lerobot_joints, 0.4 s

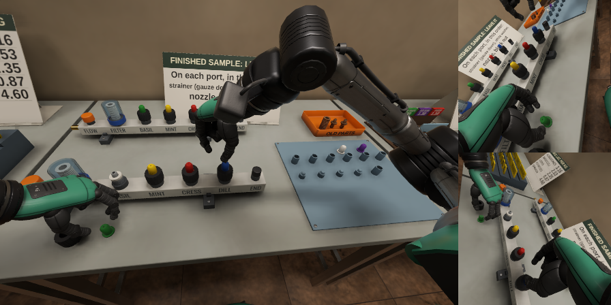R joints 71 54 -42 137 73 -90 37, 393 -97 167, 0 0 -100, 82 57 0, 13, tips 15 27 125, 15 67 125, 7 43 74, -10 40 66, -22 39 60. L joints 120 80 -119 136 90 -44 -3, 383 154 46, -1 -2 -100, -54 84 -2, 34, tips 15 -22 124, 24 -72 126, 6 -71 125, -10 -40 66, -22 -39 59. Torso joints 220. Base. Head -19 36. Camera 150 -28 408, 67 -26 -69, -32 -95 5
{"right_j1.pos": 71.2, "right_j2.pos": 53.5, "right_j3.pos": -42.2, "right_j4.pos": 137.4, "right_j5.pos": 72.9, "right_j6.pos": -90.2, "right_j7.pos": 37.5, "right_grip.pos": 13, "right_thumb_x.pos": 15.1, "right_thumb_y.pos": 27.3, "right_thumb_z.pos": 124.6, "right_index_x.pos": 15.3, "right_index_y.pos": 66.8, "right_index_z.pos": 125.1, "right_middle_x.pos": 6.6, "right_middle_y.pos": 43.2, "right_middle_z.pos": 73.8, "right_ring_x.pos": -10.2, "right_ring_y.pos": 39.9, "right_ring_z.pos": 65.9, "right_little_x.pos": -21.7, "right_little_y.pos": 38.7, "right_little_z.pos": 59.8, "left_j1.pos": 120.3, "left_j2.pos": 79.7, "left_j3.pos": -118.6, "left_j4.pos": 135.8, "left_j5.pos": 90.2, "left_j6.pos": -44.3, "left_j7.pos": -3.4, "left_grip.pos": 35, "left_thumb_x.pos": 15.4, "left_thumb_y.pos": -22.4, "left_thumb_z.pos": 124.2, "left_index_x.pos": 24.0, "left_index_y.pos": -71.6, "left_index_z.pos": 125.7, "left_middle_x.pos": 6.4, "left_middle_y.pos": -70.9, "left_middle_z.pos": 125.0, "left_ring_x.pos": -10.1, "left_ring_y.pos": -39.7, "left_ring_z.pos": 65.7, "left_little_x.pos": -21.7, "left_little_y.pos": -38.7, "left_little_z.pos": 59.5, "t1.pos": 220.1, "forward.pos": 0.0, "left.pos": 0.0, "turn_left.pos": 0.0, "pan.pos": -18.9, "tilt.pos": 35.5}

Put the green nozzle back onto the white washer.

{"right_j1.pos": 71.2, "right_j2.pos": 53.5, "right_j3.pos": -42.2, "right_j4.pos": 137.4, "right_j5.pos": 72.8, "right_j6.pos": -90.2, "right_j7.pos": 37.5, "right_grip.pos": 13, "right_thumb_x.pos": 15.0, "right_thumb_y.pos": 26.8, "right_thumb_z.pos": 124.6, "right_index_x.pos": 15.2, "right_index_y.pos": 66.6, "right_index_z.pos": 125.1, "right_middle_x.pos": 6.6, "right_middle_y.pos": 43.3, "right_middle_z.pos": 73.9, "right_ring_x.pos": -10.3, "right_ring_y.pos": 39.9, "right_ring_z.pos": 65.8, "right_little_x.pos": -21.4, "right_little_y.pos": 38.7, "right_little_z.pos": 59.8, "left_j1.pos": 119.1, "left_j2.pos": 79.6, "left_j3.pos": -119.2, "left_j4.pos": 135.6, "left_j5.pos": 88.8, "left_j6.pos": -43.3, "left_j7.pos": -3.2, "left_grip.pos": 35, "left_thumb_x.pos": 15.5, "left_thumb_y.pos": -22.4, "left_thumb_z.pos": 124.2, "left_index_x.pos": 24.0, "left_index_y.pos": -70.6, "left_index_z.pos": 124.7, "left_middle_x.pos": 6.3, "left_middle_y.pos": -70.5, "left_middle_z.pos": 125.0, "left_ring_x.pos": -10.1, "left_ring_y.pos": -39.8, "left_ring_z.pos": 65.6, "left_little_x.pos": -21.1, "left_little_y.pos": -39.4, "left_little_z.pos": 58.8, "t1.pos": 220.1, "forward.pos": -0.1, "left.pos": 0.0, "turn_left.pos": 0.0, "pan.pos": -18.9, "tilt.pos": 35.5}
